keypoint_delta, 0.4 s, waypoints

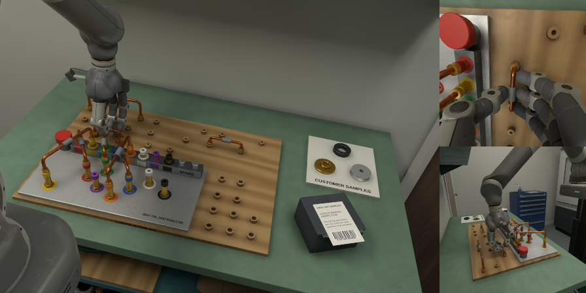R -248 701 863, -2 99 -10, 19 10 98, 10, tips 0 -18 176, 30 13 178, 0 15 178, -30 12 178. Base. Camera 758, 6 65 75, 100 -9 0

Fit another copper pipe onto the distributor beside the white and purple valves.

R500486500502501509498499489t500509497i500496499m500496498r500494498
